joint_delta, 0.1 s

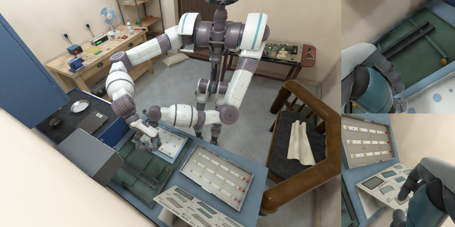R joints 84 49 -76 93 99 -53 -80, 773 -169 321, 57 4 -82, -22 97 -11, 8, tips 24 38 133, 26 79 135, 9 54 93. L joints 53 -3 -66 82 14 -86 56, 622 -281 88, -10 2 -99, -98 17 10, 14, tips 22 -41 153, 30 -75 155, 6 -76 155. Torso joints 565. Base. Camera 1038 142 992, -59 -33 -74, -38 92 -10

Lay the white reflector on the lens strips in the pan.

Rt500500500i500500500m500500500 L504506487495507511510501t500500500i500500500m500500500 B500500500
